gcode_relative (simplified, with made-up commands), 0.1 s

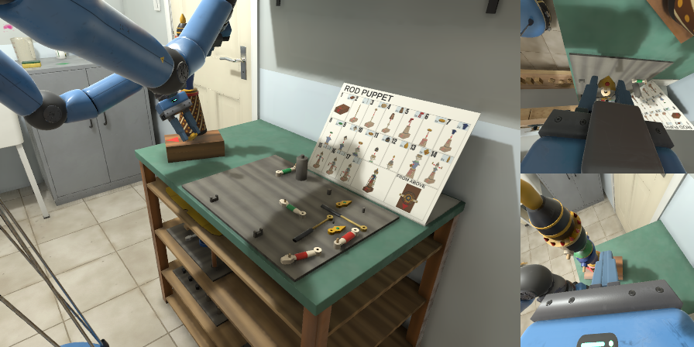R 750 66 362, 38 63 -68, 86 -52 0, 0. L 609 31 135, 6 -54 -84, 95 -22 22, 35. Base. Camera -120 -724 520, 74 50 -45, 56 -83 0

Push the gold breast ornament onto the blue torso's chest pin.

T1 G91 G1 X4.3 Y3.5 Z-9.6 A3.7 B-1.6 C-0.6 S0.0
T2 G91 G1 X2.7 Y6.9 Z6.0 A-2.2 B0.6 C2.9 S24.5
